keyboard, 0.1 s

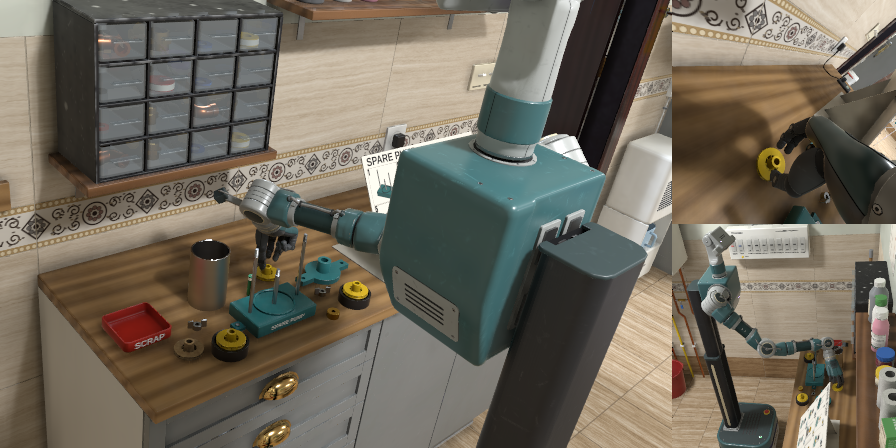R -29 828 1345, 0 100 1, 37 -1 93, 32, tips 15 23 124, 24 70 125, 7 71 125, -10 41 66, -22 39 59. Base. Camera 1721, 7 47 88, 99 -15 0

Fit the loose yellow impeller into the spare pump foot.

> f2
